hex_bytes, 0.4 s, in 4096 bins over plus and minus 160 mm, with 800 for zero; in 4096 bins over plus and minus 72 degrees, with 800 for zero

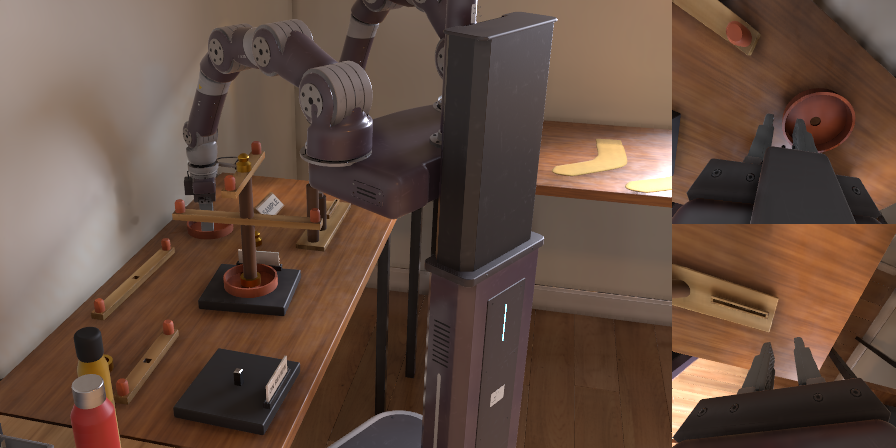R 25 753 1924, 0 100 1, -23 -1 97, 30. L -310 811 1712, 0 100 0, -13 0 99, 30. Base. Camera 856, 0 43 90, 100 1 0

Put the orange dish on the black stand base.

800800800800800800AF17F080A8FD800800800AEF800800800
